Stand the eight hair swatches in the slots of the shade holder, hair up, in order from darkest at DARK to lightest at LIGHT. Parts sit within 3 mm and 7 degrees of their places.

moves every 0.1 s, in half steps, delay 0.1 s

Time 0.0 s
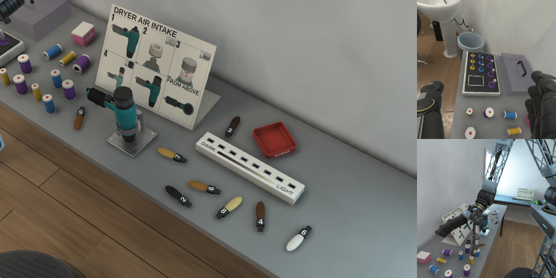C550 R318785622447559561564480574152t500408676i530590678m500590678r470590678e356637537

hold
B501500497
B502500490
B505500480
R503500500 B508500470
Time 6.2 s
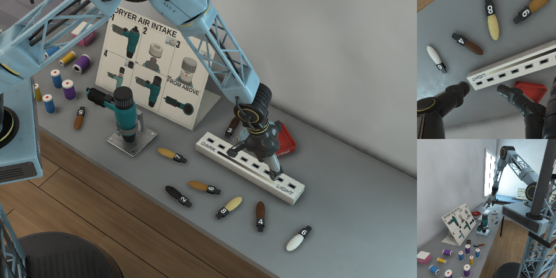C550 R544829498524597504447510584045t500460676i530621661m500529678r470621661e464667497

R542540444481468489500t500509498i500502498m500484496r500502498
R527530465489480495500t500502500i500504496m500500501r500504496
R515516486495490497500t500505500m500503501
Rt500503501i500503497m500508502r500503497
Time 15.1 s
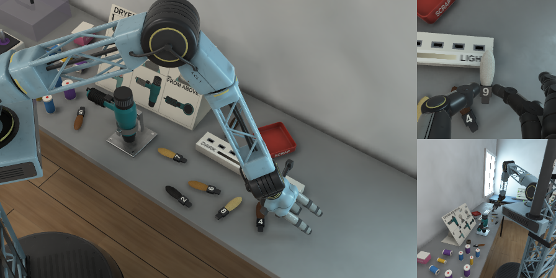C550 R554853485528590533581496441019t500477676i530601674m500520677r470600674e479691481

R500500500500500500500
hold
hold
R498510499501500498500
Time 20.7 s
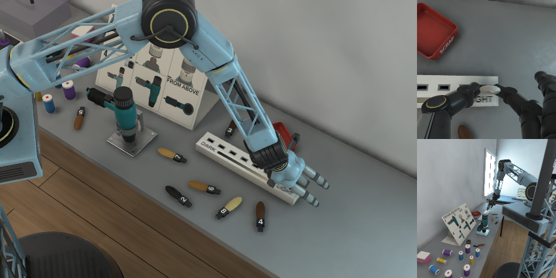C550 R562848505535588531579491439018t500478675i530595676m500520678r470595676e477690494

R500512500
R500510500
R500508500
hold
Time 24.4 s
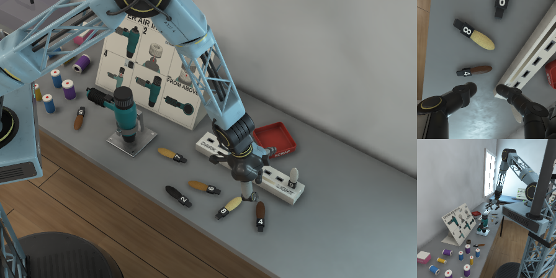C550 R532839490527596503516492598034t500470675i530624657m500528678r470624657e465667491

R435534491485422521500e509518526
R438542490487424525500
R445548490490428527500
R457548491493438524500
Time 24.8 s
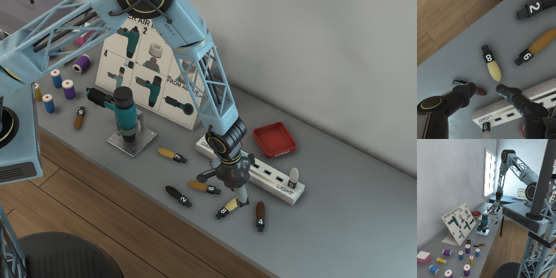C550 R517847488510599503454502589034t500470675i530624657m500528678r470624657e468672495

R473538493496454517500e521534495
R487526498499472509500e516522482
R496512499499488504500e509510484
Re503504495
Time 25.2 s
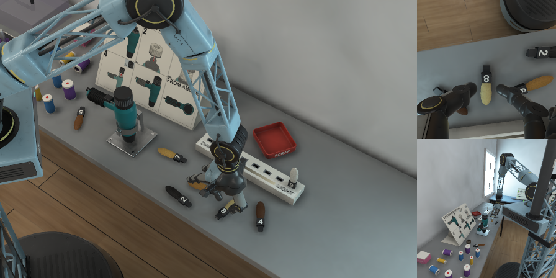C550 R512854487500600502431499572034t500470675i530624657m500528678r470624657e471677493

R502500501500500500500
R500500500
hold
R500506500
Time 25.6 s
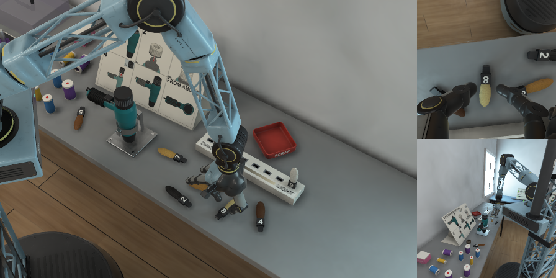C550 R512854487499600501430498571034t500470675i530624657m500528678r470624657e471677493

R500516497498500499500m500499500
R500524497t500501500m500497499
R500526497t500504499i500496504m500492498r500495504
R500522500t500499500i500501500m500499500r500501500
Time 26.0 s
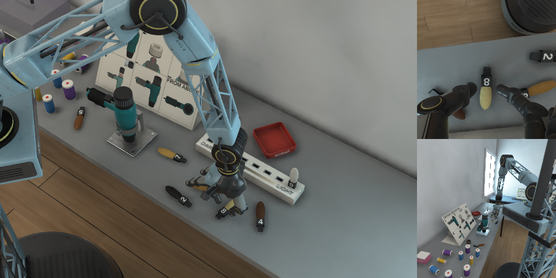C550 R512857487499600501430499571033t500470675i530624657m500527678r470624657e472679493

R500516500t500502499i500498502m500496499r500498502
R500512500t500500501i500502498m500502501r500503498
R498508499t500501500i500501499m500499500r500501499
R500504500t500503500i500499500m500495499r500496503
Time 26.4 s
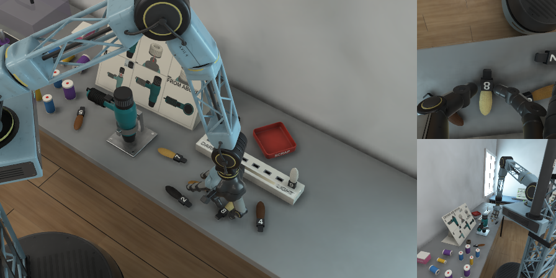C550 R512861487499600501430499571028t500472675i530621660m500523677r470624658e474683492

Rt500503499i500496504m500493498r500493506
Rt500499501i500503497m500501501r500503497
R500502500t500501501i500506494m500501502
Rt500499501i500506494m500501501
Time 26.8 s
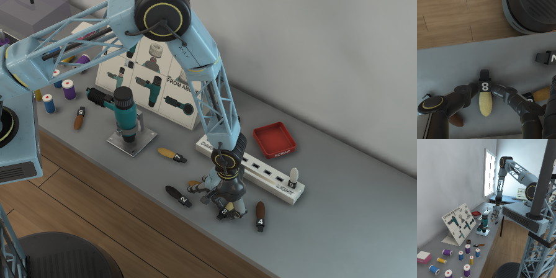C550 R512861487499600501430499571024t500473675i530620661m500521677r470617664e474683492

Rt500503499i500499501m500494498r500504497
Rt500504499i500494505m500492497r500499501
Ri500492506r500495504
Ri500492506r500493506
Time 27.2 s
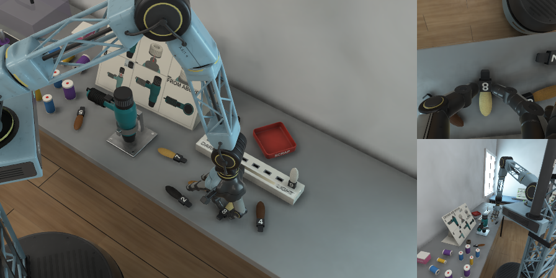C550 R512861487500600500430499571021t500474675i530621660m500519677r470621661e474683492

Ri500492506m500496499r500493505
Ri500492505
Ri500492505r500497502
Ri500492505
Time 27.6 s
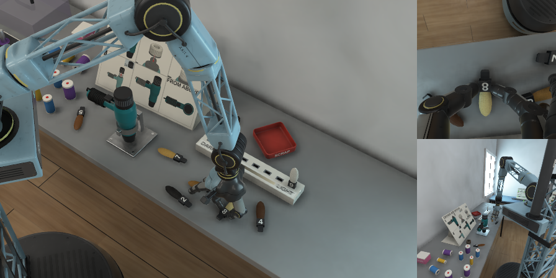C550 R512861487500600500430499571020t500474675i530610668m500518677r470609670e474683492

R500500500
R500496500i500494504
R500488500
R497480500
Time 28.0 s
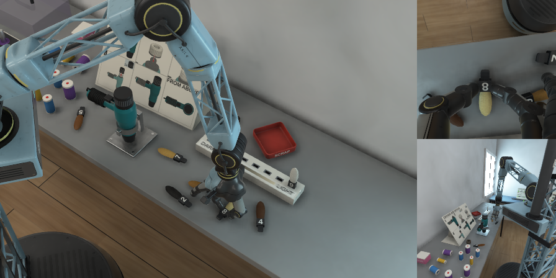C550 R512860487499600501430499571020t500475675i530603672m500518677r470607671e474682492

R491474509503498500500
R485472521505496496500
R472468546513494492500
R459466571518492488500e480458422
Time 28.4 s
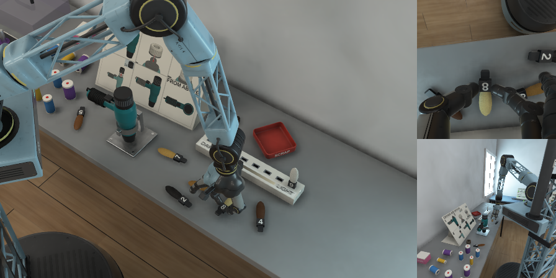C550 R511856489500600502429499570020t500475675i530601673m500518677r470607671e472678491

R456472582523492485500e486470399
R458482586526492484500
R463494586529490484500
R464504592530488482500
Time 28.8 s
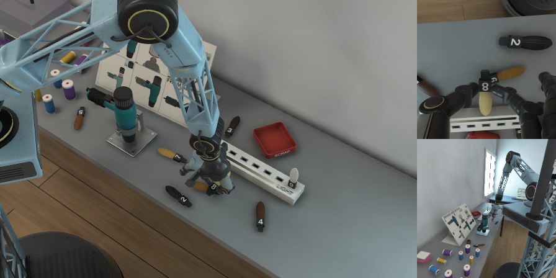C550 R503851504510598516425496566020t500475675i530601674m500518677r470607671e469672475

R471510582526488481500e518554402
R483516559517488487500e518546451
R493518534507492493500e514532483
R496512512504496498500e509518491
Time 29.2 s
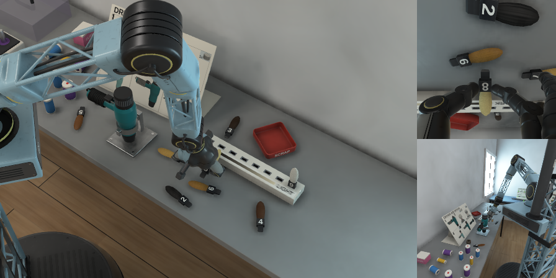C550 R497852521518593532419496559020t500475675i530601674m500518677r470607671e472679460

hold
hold
hold
R500512500
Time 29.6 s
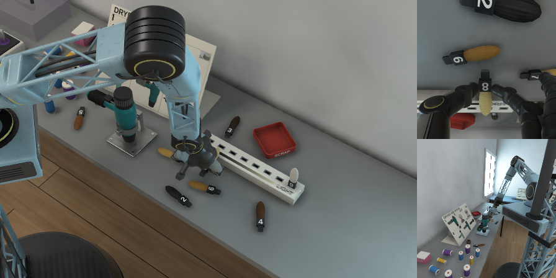C550 R497853522519592533418496558020t500475675i530601674m500518677r470607671e473681459

R499524502
R499526502
R499520502
R499516502
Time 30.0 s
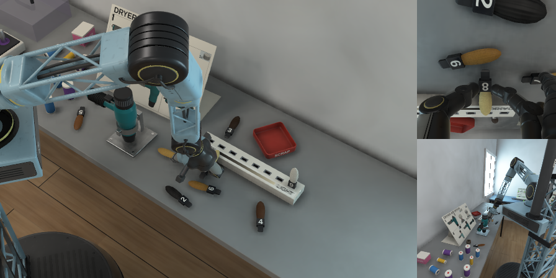C550 R497857522518592534418495558020t500475675i530601674m500518677r470607671e475685459

R500514503498500499500
R507508507492500504500
R509502511485500511500
R512496518481500513500
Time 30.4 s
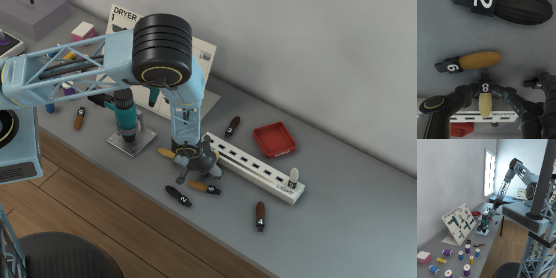C550 R497860523518593532418496558020t500475675i530601674m500519677r470607671e476686463

R510496517480500515500
R511496515480500515500
R511496515478498514500
R510496517478498514500
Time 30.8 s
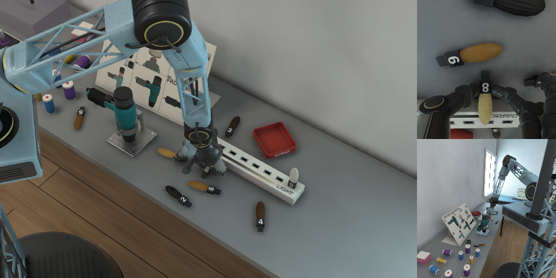C550 R499859525507598518419495558020t500475675i530601674m500519677r470607671e473680493

R510496517478500514500
R511496515476500517500e472508618
R512496518470500521500e473520616
R513496519466498523500e479532605
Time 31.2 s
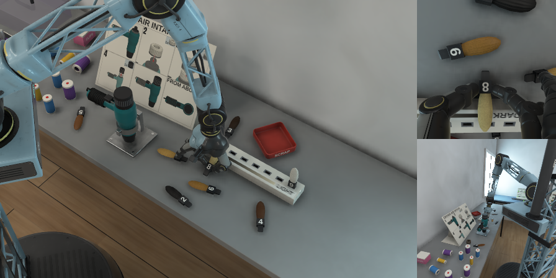C550 R500859528498600506419495558020t500475675i530601674m500519677r470607671e469680510

R515498520461498526500e482548605
R515498520456498530500e485570607
R513498519455500529500
R510498517460500525500
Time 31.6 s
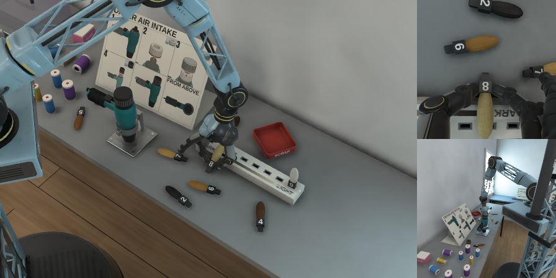C550 R503858531480596482419494559020t500475675i530601674m500519677r470607671e466689529

R506500509473498517500
R504500505486498510500
R500498500
R496492495
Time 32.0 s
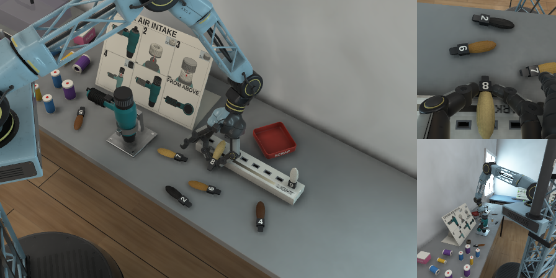C550 R504858532468588463419495559020t500475675i530601674m500519677r470608670e465701540

R494484491501500498500m500497499
R493478490502500497500i500502498m500498500r500505496
R498466486507500493500i500504498r500506496
R511448481518500486500i500505497m500497499
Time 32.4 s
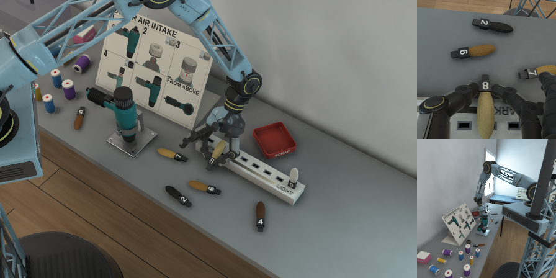C550 R503855531469588464419496559021t500475675i530601673m500519677r470607671e464697539

R530438472528502478500m500495499
R550440467534500473500i500501499
R569454466537500470500t500503499i500499501m500494498
R582468465535500468500t500504499i500497502m500494498r500499500
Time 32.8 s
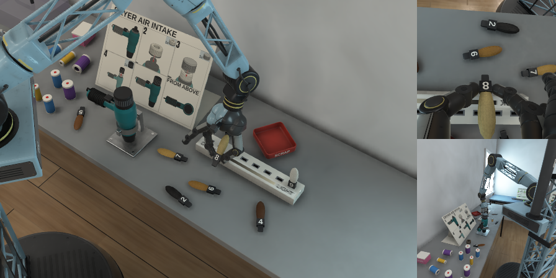C550 R509845527482596479419497559020t500475675i530606671m500519678r470613667e463680526

R584478462534500470500i500496502r500498501
R579488465530500472500i500496502
R577494469529500474500m500494498r500495503
R571498470527500475500r500494504
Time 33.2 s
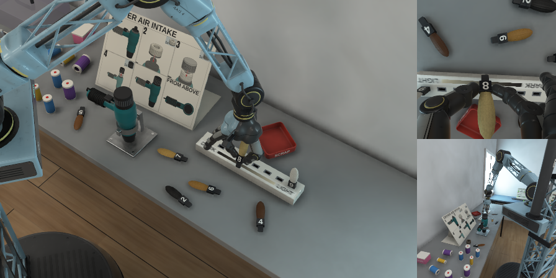C550 R525840520502600501419501558020t500475675i530602673m500519678r470611668e466672504

R569500468525500476500
R567504472525500476500i500499501r500495503
R568510477525500476500
R570516478523500475500
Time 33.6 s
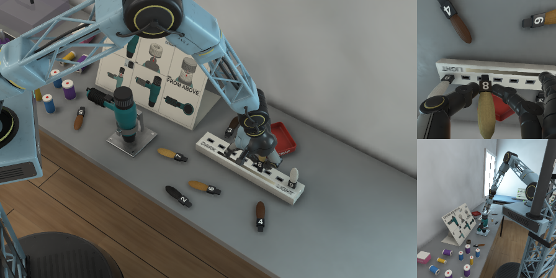C550 R540839515518597517419505559020t500475675i530601673m500519678r470605671e471674481

R559520486520500480500
R537524500512500487500
R517522507507500493500
hold
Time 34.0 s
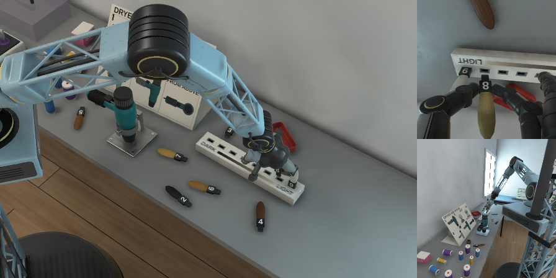C550 R552843512531591528420508560020t500475675i530600674m500519678r470603673e474683462

R502504501
hold
hold
Rt500505499i500500499m500492497r500499500
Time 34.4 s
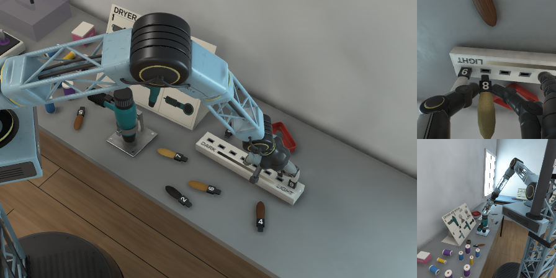C550 R552844513532590530420509560020t500475675i530600674m500519678r470603673e475686460

R497506498508502499500t500509498m500486495
R492510497517502497500t500511497i500498500m500484494r500497501
R494512491517502497500i500497501m500484494r500495502
R499508492514500498500i500496502m500483494r500494503
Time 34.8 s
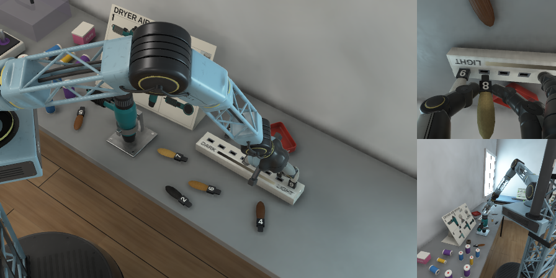C550 R552845513533588534421506561019t500476675i530599674m500518677r470602673e475689453

R502506497510500500500
R503508495506500502500r500497502
R503508495505500503500
R502510497
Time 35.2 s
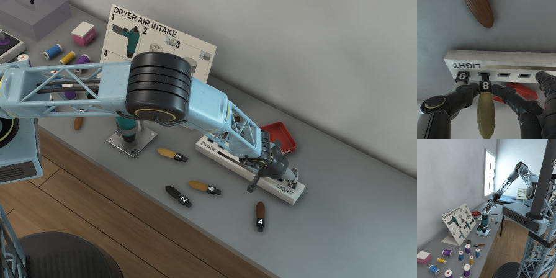C550 R552847512533586540421502562018t500476675i530596675m500518678r470596676e475694442

R502510497502500504500
R503510500500498507500
R503510502499500512500
R503510502496500512500
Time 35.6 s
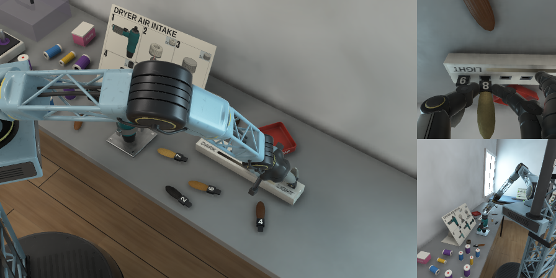C550 R552849511530586541421499561018t500476675i530595676m500518678r470595676e475697441

R503510500496500512500
R503508500496500509500
R500500500500500500500
R498500499502500494500
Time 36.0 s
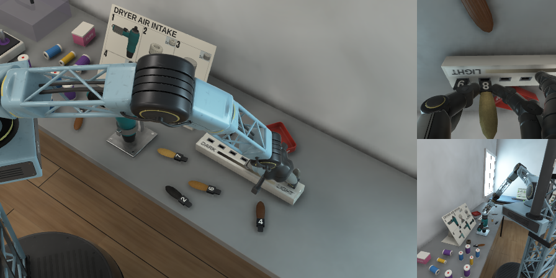C550 R553850512524589539421494561018t500477675i530595676m500518678r470595676e477697446

R498500499
hold
hold
hold
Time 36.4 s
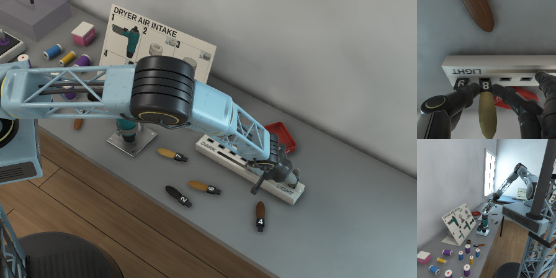C550 R553850512526588540421496561018t500477675i530595676m500518678r470595676e476697444

hold
Rt500509497i500499501m500484493r500499500
Rt500504499m500493498
Rt500499500i500500499m500500501r500501500
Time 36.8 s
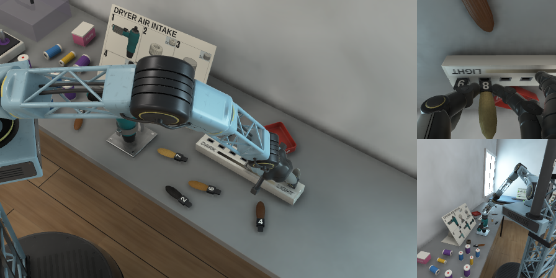C550 R553850512526588540421496561018t500477675i530595676m500518678r470595676e476697444

Ri500500499m500501500r500501500
Rt500499500
Rt500498500i500501500m500500499
Rt500497500m500501499
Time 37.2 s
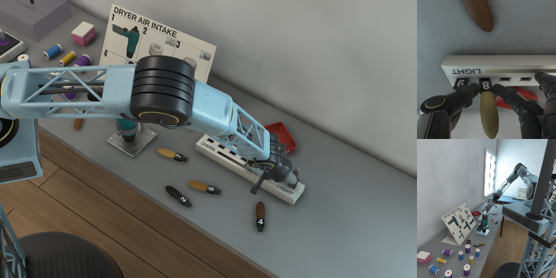C550 R553850512526588540421496561021t500476675i530595675m500521679r470596676e476697444

Rt500496500
Rm500501499
Rt500496501
Rt500495501
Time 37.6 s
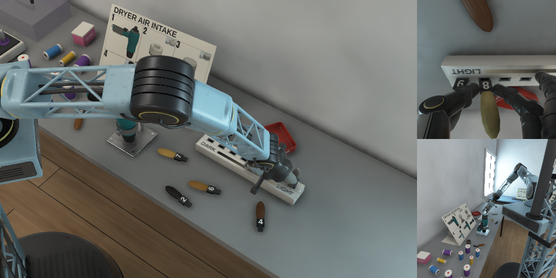C550 R553850512526588540421496561023t500475675i530596676m500522678r470596676e476697444

R498500499
R497502498t500495501
R493500495t500495501
R493500490
R492494487t500496501m500500501
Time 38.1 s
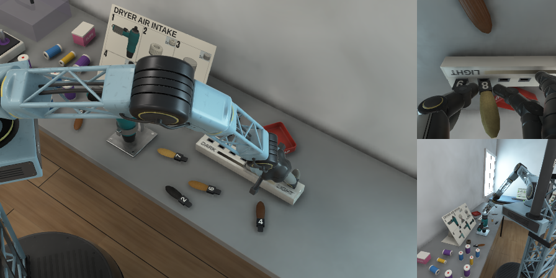C550 R552850511526588540421496561026t500473675i530596676m500522677r470596676e476697444

R490488486t500496501m500502501
R485484490497498498500t500497500i500514493m500506500r500514492
R479482495493494493500t500498500i500517491r500521487
R465480504483484486500t500501500i500517490m500504500r500520487
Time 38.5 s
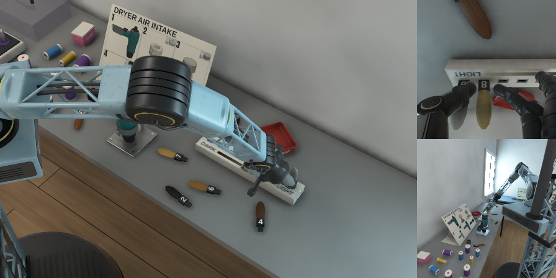C550 R550848509527588539421497561032t500469676i530598675m500524678r470598675e474694442

R449476510474476479500i500516489r500516489
R437476516467470477500i500513490r500511492
R434480519467470477500i500510492r500507494
R436484518469470478500r500503497e481434634
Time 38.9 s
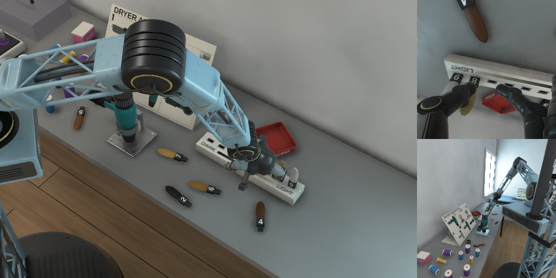C550 R541844510533589530413516548035t500469676i530620661m500528678r470621660e472681455

R430488522471468479500i500504496r500502498
R424488524470464483500
R415492530470458486500
R411496535471454489500i500505496e467470622
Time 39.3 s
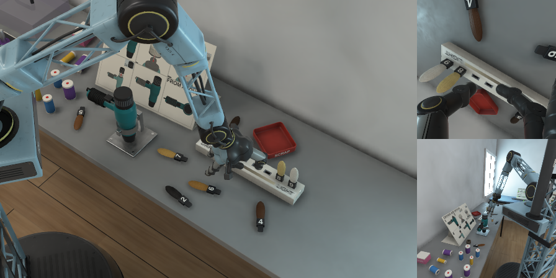C550 R527841514540589521409536521035t500470676i530622660m500528678r470624657e468670480

R407502537471452492500e465478620
R409504538473454493500i500503497e464484619
R413506539475456494500e462492618
R416510538475456497500
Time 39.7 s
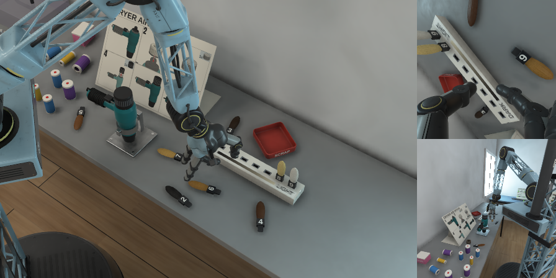C550 R509841521540590518411543484035t500470676i530625656m500528678r470624657e461665503

R420512539473456503500
R420514539474456509500
R420518543473452517500e450502597
R420524543472448529500e465504566
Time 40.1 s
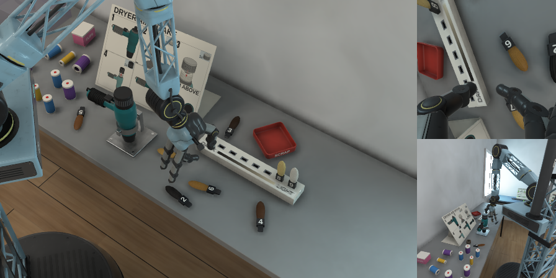C550 R490843529533593514423535446035t500470676i530625657m500528678r470624657e450665529

R433526538474452533500
R451528527478460531500
R464528519483468527500
R472528515488472523500e561526425
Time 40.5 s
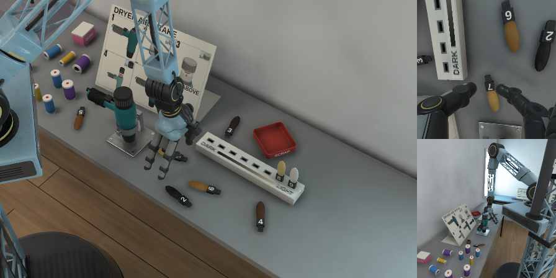C550 R477848536513599505438512422035t500470676i530625657m500528678r470624657e450666531

R482526512493478517500e557530430
R494522505497484510500
R498514503
R499504502
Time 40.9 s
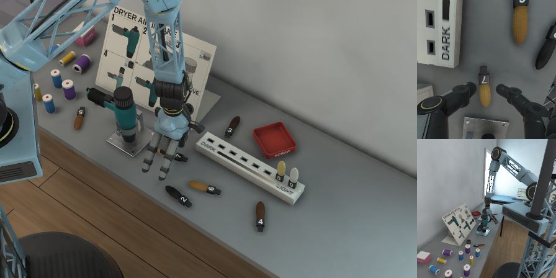C550 R473854538500600500452500412035t500470676i530625657m500528678r470624657e461672519

hold
hold
R502510501499492502500
R502522504497484500500m500499500e513522502
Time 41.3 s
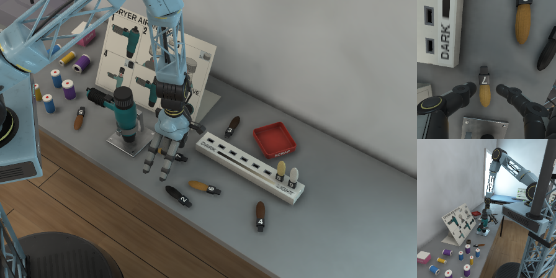C550 R473854538500600500452500412035t500470676i530625657m500528678r470624657e461672519

R502528504498486499500t500501500e513526507
R502524501t500502500m500498500e509522511
R500518500i500499501m500496499r500499501e506516509
R501514498500500500500t500504499i500493506m500494498r500494505e504512508
